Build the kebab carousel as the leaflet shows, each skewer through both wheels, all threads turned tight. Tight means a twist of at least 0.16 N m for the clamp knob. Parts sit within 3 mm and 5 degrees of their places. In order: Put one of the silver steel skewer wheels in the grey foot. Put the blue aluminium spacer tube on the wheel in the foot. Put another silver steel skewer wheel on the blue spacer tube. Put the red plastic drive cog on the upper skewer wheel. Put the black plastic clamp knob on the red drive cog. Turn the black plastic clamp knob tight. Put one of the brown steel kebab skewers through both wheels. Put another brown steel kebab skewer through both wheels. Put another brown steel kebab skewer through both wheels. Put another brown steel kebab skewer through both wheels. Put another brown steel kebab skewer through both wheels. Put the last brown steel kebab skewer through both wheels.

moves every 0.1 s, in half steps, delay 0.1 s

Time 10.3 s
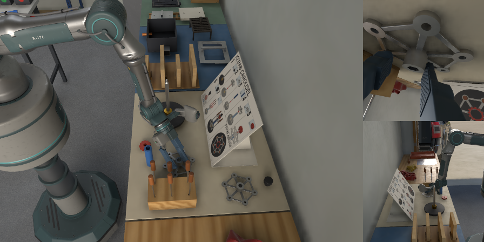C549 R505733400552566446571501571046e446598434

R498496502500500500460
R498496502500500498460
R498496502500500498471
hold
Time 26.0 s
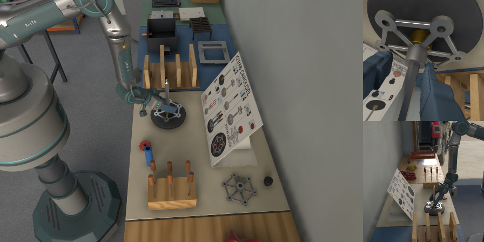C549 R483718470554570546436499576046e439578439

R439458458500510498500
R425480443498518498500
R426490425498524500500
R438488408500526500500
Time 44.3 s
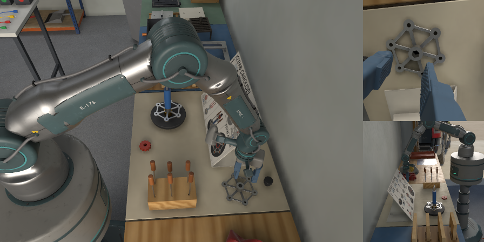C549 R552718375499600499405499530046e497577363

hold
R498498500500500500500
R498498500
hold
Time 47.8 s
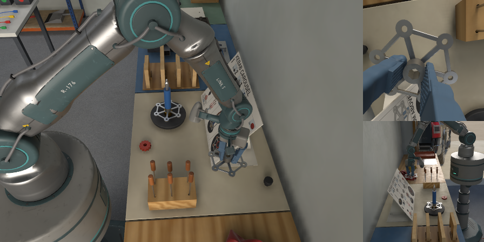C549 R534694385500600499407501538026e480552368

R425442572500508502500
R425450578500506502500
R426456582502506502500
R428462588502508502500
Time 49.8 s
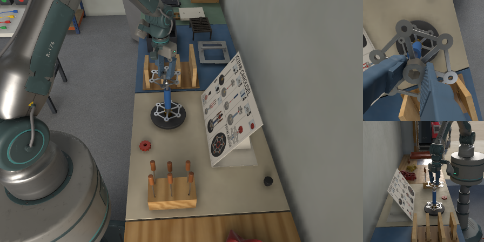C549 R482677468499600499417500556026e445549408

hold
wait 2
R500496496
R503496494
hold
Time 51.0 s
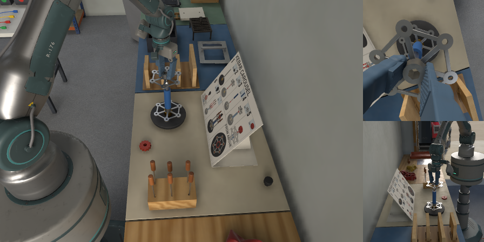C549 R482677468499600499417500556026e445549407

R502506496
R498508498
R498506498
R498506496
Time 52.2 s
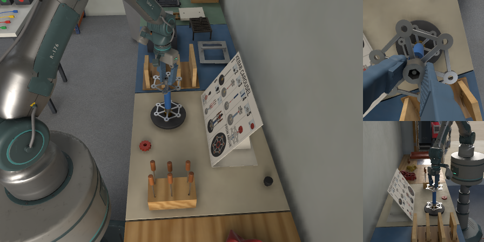C549 R483684467499600499417500556026e447553410

hold
R498496498
hold
hold
hold
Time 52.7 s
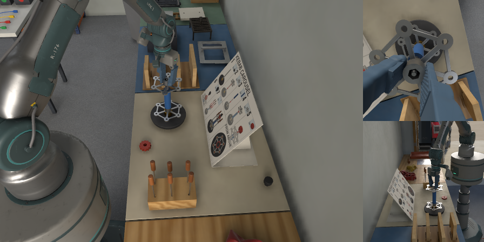C549 R483685467499600499417500556026e447553410

R498508496
R500520496500502500500
R501524494
R500520496
R499514494
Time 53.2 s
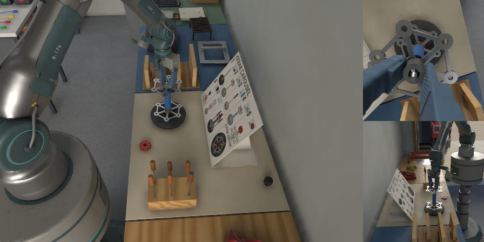C549 R483689467499600499418500557026e448555412

R498510496
R498504496
hold
hold
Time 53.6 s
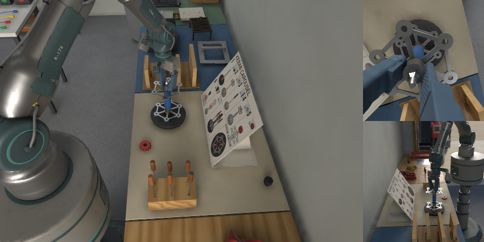C549 R483692467499600499418500557026e449557412

R499498494500500500539
hold
hold
hold
R500498496
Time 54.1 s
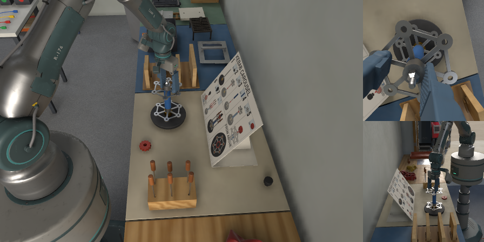C549 R483692467499600499418500557065e449556412

hold
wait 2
R498486498
R496472500
R494452501
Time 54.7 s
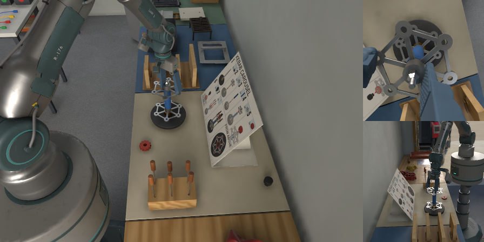C549 R483690467499600499418500557066e448555412

R494442501
R495440510506504499500
R490450517512508499500
R472460518520514500500
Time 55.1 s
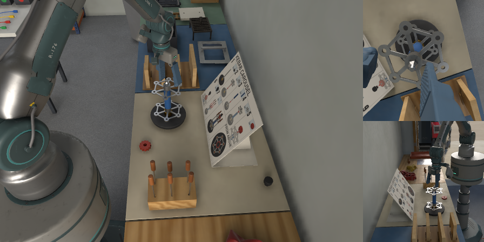C549 R482679469500600502419499559066e445549408

R449470509526520502500
R426490491526524502500
R416510474524528500500
R418530454520530496500
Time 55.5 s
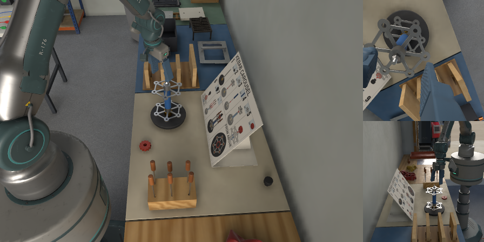C549 R470676470501598519428487569066e437540402

R427544441515532493500
R434554432511530493500
R440560430509526491500
R444564429507524489500
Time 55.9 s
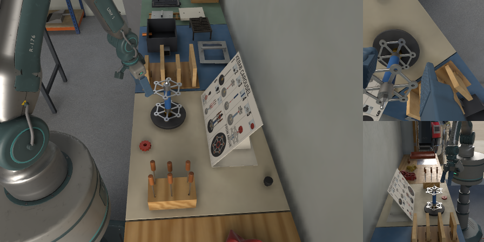C549 R455686458511595528445483581066e431539403

R448568429505520488500
R456572426503518484500
R467572423502516478500
R479572422499512470500
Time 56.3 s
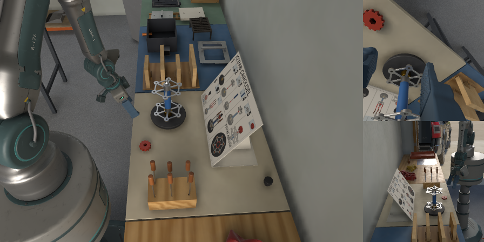C549 R445700444525593529455485588066e425548416

R491570425497508466500
R504562436499504462500
R515552449501504462500
R526542462503504464500
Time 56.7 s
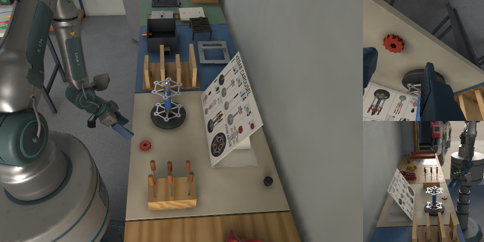C549 R444715430548584527457496590066e414571433

R532534475505506466500
R533522485506508474500
R527512492505508484500
R516502495
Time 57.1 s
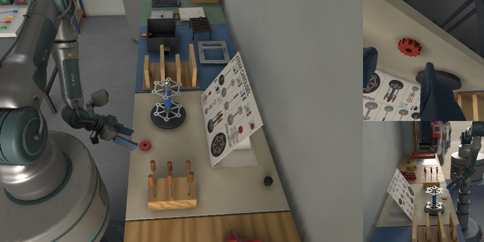C549 R451721425565571526461501592066e410587440

hold
hold
hold
hold
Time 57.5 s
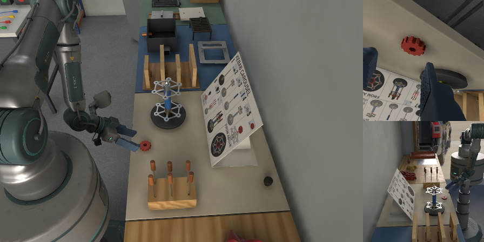C549 R452721425566570526462501593066e411587440

R510508503
R521520508500500498500
R535532513
R539536516
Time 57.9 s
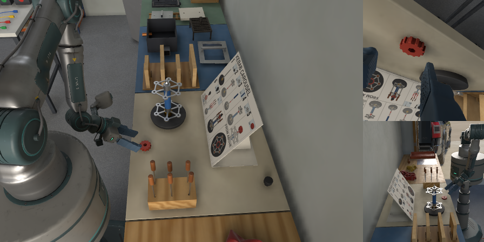C549 R455725426567570526462501593066e416591441

R535534513
R527530508
R520524504
R514520501
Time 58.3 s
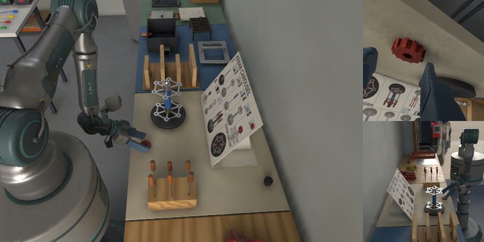C549 R462732429567570526463502593066e425598441

R508510501
hold
hold
hold
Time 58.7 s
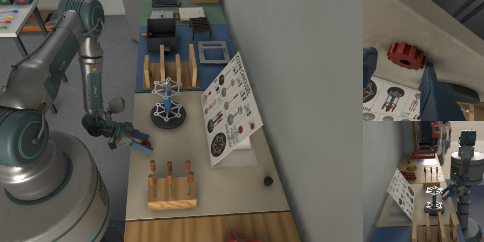C549 R464734430567570526462501593066e426599441

R498498498500500500460
R498498498500500500460
R500498498500500500460
R500496496500500500460
R500496496500500500490
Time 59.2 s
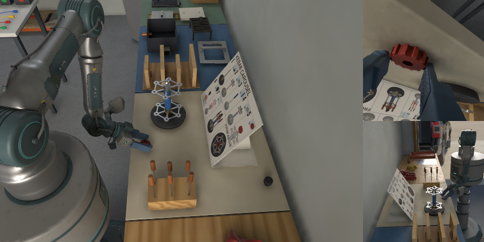C549 R464734430567570526462502593049e426599441

R498496498500500500490
R498498498500500500490
hold
hold
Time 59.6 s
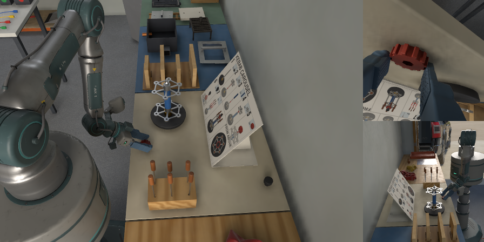C549 R464734430567570526462502593049e426599441

hold
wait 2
R500478498
R502458498502498500500
R510434499502492500500
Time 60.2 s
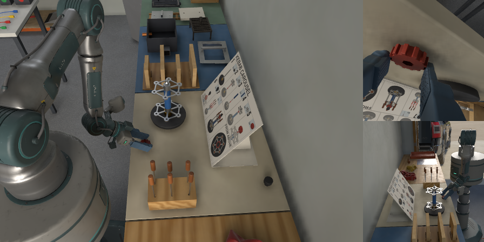C549 R464730430567570526462501592049e427595440

R524418498500484500500
R540408502500478500500
R550408506500474500500
R553410515500472498500
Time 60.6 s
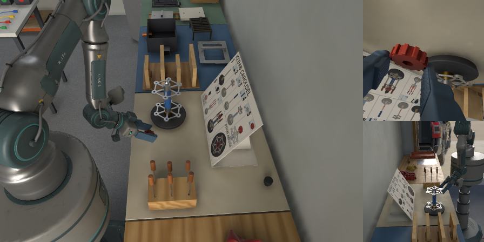C549 R471713431562570536449501586049e440576429

R552410523500472498500
R547412534500472500500
R542412544500470500500
R533412553502470500500
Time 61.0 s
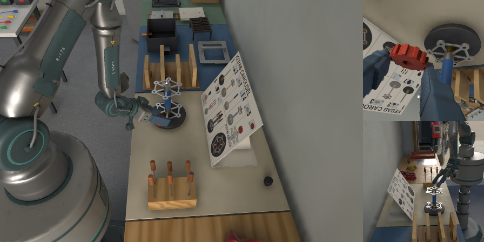C549 R481695438553570548432502573049e449555411

R525414560502470500500
R514418568500470500500
R505424573500470500500
R499430580500470500500
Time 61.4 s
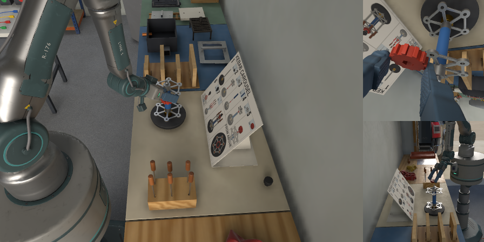C549 R485679452542570558418502557049e445541398

R492440584502472500500
R487460581502472500500
R484484571502474500500
R488508545500480500500
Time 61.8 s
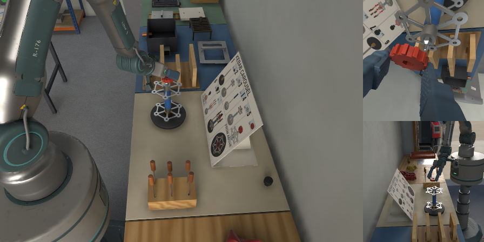C549 R483671469530570565408502540049e442538396

R492522521502488500500
R496516504
R498504498
hold
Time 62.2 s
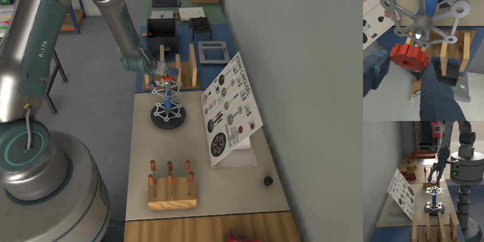C549 R482674472526569567406501535049e444541399

hold
hold
R496502496498500500500
R492506495
R492508495
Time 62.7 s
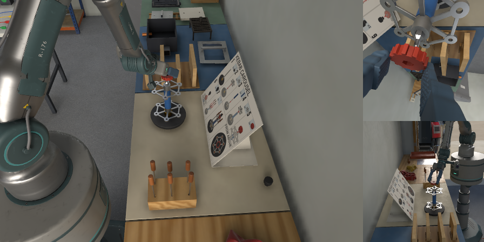C549 R482675472526570567406502535049e444541399

R496508498
R498508498
R498508498
R498506496
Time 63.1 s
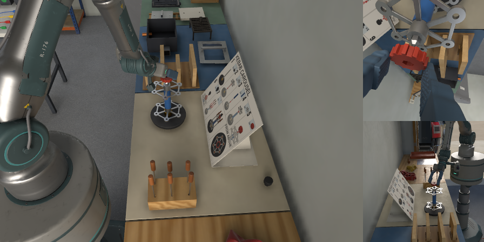C549 R481677472526570567406502535049e445543401

R498508496
R498508496
R500510498
R500508498
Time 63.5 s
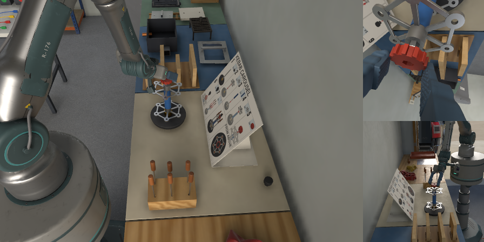C549 R481679472526570567406502535049e446545402

R498508498
R498508496
R498508496
R498508496
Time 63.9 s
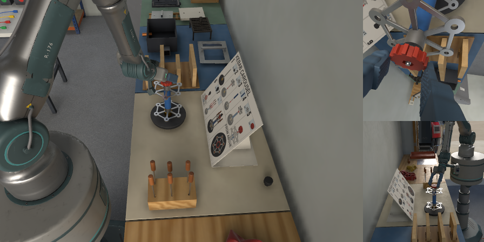C549 R481682472526570567406502535049e447547404

R498510496
R498506496
hold
hold
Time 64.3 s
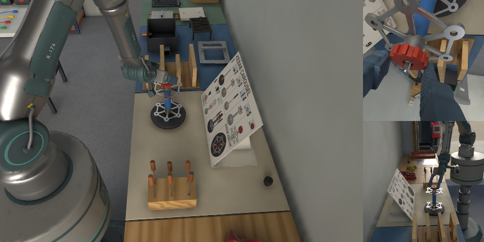C549 R481684472526570567406502535049e448548405

R498498496500502500517
hold
hold
hold
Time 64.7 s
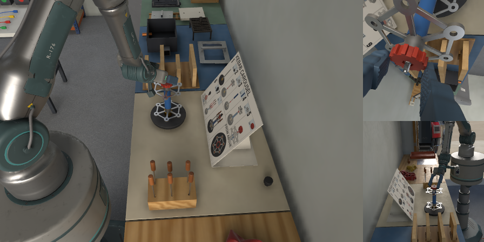C549 R481684472527570567406502535065e448548405

hold
hold
hold
hold
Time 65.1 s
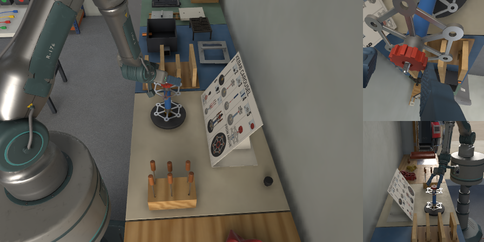C549 R481684472527570567406502535066e448548405

R495488491500500500482
R489476485
R484462474
R483456466
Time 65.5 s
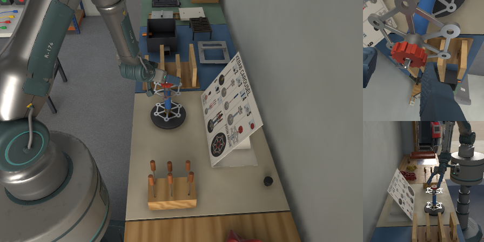C549 R479680469527570566407502535052e446544402

R489466461494498497500
R500484454488496495500
R516502433481496492500
R528510410473498490500
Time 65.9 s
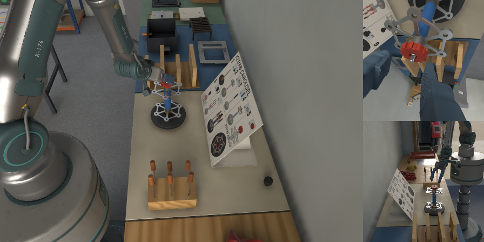C549 R479676459528574562406508533048e444538395

R538512395471500491500
R544514392470502493500
R550518392470504495500
R554518396472504497500
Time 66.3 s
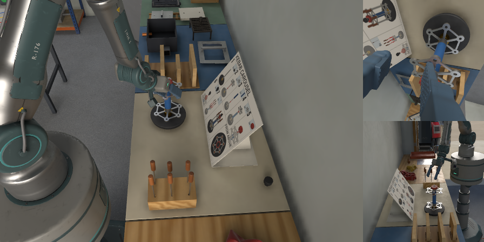C549 R488680438532583545407519531048e447535387

R555520399472504499500
R557520399474504502500
R561522401474504504500
R565522403475504506500
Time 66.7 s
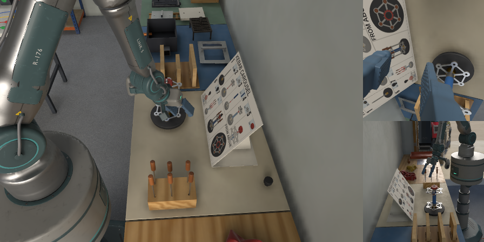C549 R500684417531590529407523529048e455536380

R567524408475502506500
R572524410477500508500
R576526416479500508500
R584526419481498508500
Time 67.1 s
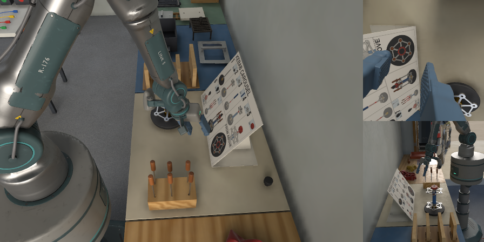C549 R514690400526595514406522525048e465540374

R587526424481496510500
R593526430483494511500
R596528438483494509500
R595530446485492509500
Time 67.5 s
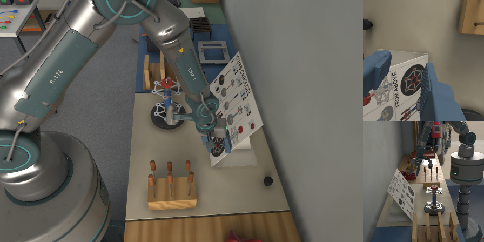C549 R533697386518598504403517519048e477549368

R598530457487490509500
R600530465489488509500
R601532473493486507500
R600534481495484508500
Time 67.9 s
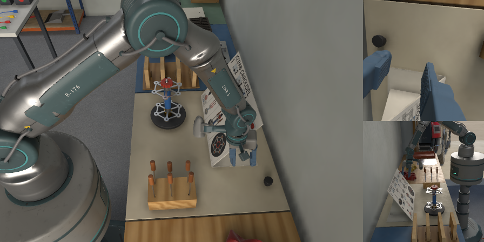C549 R554704378510599498401510509048e490564365

R602536487497482508500
R599536493497480506500
R588534500500480504500
R574532505502480504500
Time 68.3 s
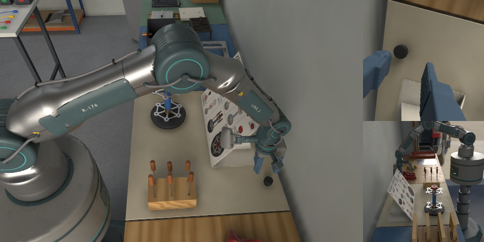C549 R574712376504600498400504495048e500585363

R544524506502482504500
R516516505502486504500
hold
hold
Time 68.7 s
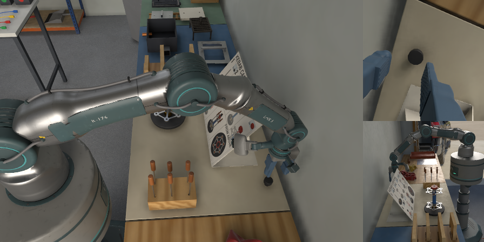C549 R580716377500600499401500485048e503596362

hold
R496498502500500500500
R496500502
R496514502
